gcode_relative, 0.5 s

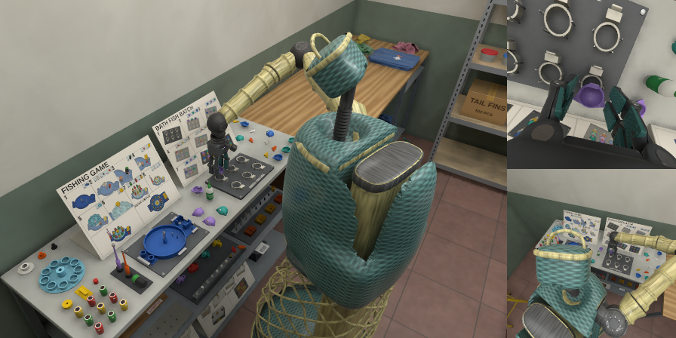R 589 65 74, 0 0 -100, -25 97 0, 57. Camera -512 903 1137, 57 -55 -61, -67 -74 3

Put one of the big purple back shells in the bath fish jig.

G91 G1 X-4.5 Y-2.2 Z-6.4 A0.0 B0.0 C0.0 S50.1
